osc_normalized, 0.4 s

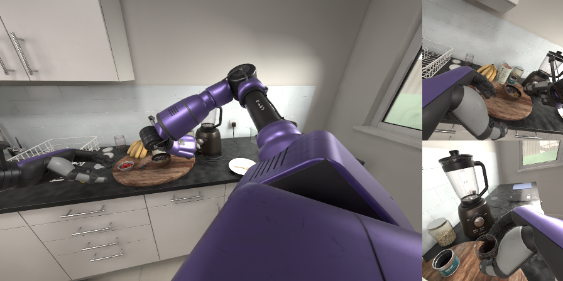R 715 -669 129, 54 -45 -71, -64 -77 0, 74, tips 26 30 218, 41 131 219, 11 129 219, -18 75 98, -39 73 89. L 795 -251 181, -44 -70 -56, -84 54 0, 99, tips 27 -19 218, 41 -144 220, 11 -145 220, -17 -70 116, -37 -68 104. Camera 110 -78 569, 50 -76 -41, -83 -55 1

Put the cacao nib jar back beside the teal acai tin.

[0.270, -0.319, -0.124, -0.002, 0.000, -0.166, 0.30, 0.000, 0.000, 0.000, 0.000, 0.000, 0.000, 0.000, 0.000, 0.000, 0.000, 0.000, 0.000, 0.000, 0.000, 0.000, 0.001, 0.000, 0.000, 0.000, 0.000, 0.000, -0.18, 0.000, 0.000, 0.000, 0.000, 0.000, 0.000, 0.000, 0.000, 0.000, 0.000, 0.000, 0.000, 0.000, 0.000, 0.000]
